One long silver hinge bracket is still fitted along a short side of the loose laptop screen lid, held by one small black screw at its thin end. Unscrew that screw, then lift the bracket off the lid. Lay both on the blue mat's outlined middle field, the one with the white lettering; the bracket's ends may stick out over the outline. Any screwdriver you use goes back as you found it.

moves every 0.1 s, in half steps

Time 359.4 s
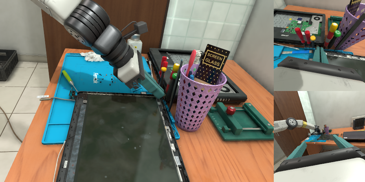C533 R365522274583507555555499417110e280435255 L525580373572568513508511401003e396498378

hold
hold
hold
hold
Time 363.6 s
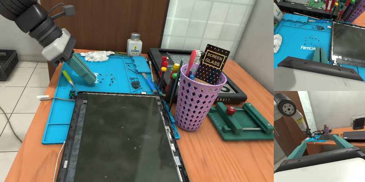C533 R365522274583507555555499417110e280435255 L475581383564576509508505400003e380470338

L497506501
L497504501
hold
hold
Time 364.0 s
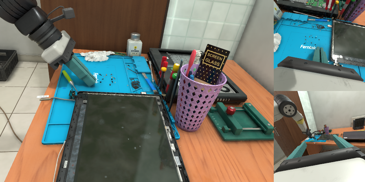C533 R365522274583507555555499417110e280435255 L475582383564576509508505400003e380471337

hold
hold
hold
L500500500
L502500501
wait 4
L500500500500500500511
hold
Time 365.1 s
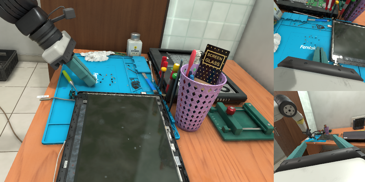C533 R365522274583507555555499417110e280435255 L476582383564576509508505400003e380471338

hold
hold
hold
hold
hold
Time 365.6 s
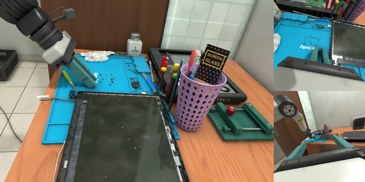C533 R365522274583507555555499417110e280435255 L476582383564576509508505400014e380471338

L496490502
L495482501500500500503
L489468498e491468506
L485456498500500500504
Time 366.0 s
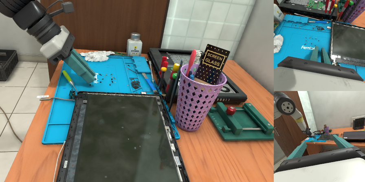C533 R365522274583507555555499417110e280435255 L474577383564576509508505400014e379467338

L480448495
L477450491499500502506
L479462480498500503500
L481478470498500503503
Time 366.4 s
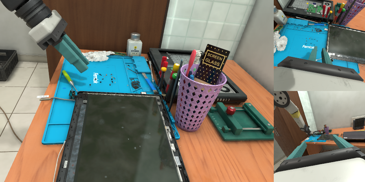C533 R365521274583507555555499417110e280435255 L470568380563577508508504400023e374456339

L483490459497500505500
L483498450496500507500
L484502446496500507500e493474515
L483504447496500507503
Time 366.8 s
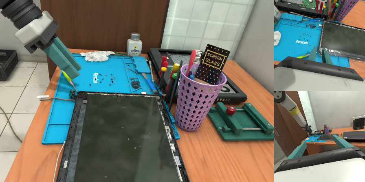C533 R365522274583507555555499417110e280435255 L467568368560580506508502400026e371450340

L487504459496500507500
L490502470
L495500485497500501500
hold
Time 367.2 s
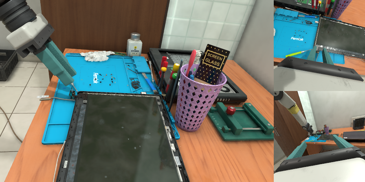C533 R365522274583507555555500417110e280435255 L466569363558582505508500400026e370448341

L497500501
L497498501
hold
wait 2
L506514501500498500496
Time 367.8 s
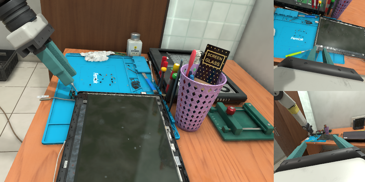C533 R365522274583507555555499417110e280435255 L466569363558582504508500400026e370448341

L512528503500496500500
L510528503
L502522501500498500500
L500510500
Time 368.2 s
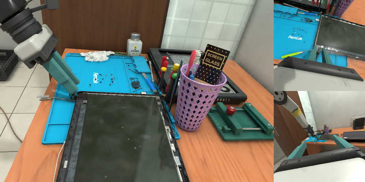C533 R365522274583507555555499417110e280435255 L468575363557582506510500400022e373453340

hold
hold
L497500501500500500478
L497500501
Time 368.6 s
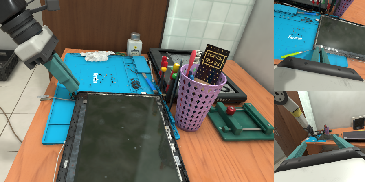C533 R365522274583507555555499417110e280435255 L468575363557582506510500401008e373454340

hold
hold
L497498501
hold
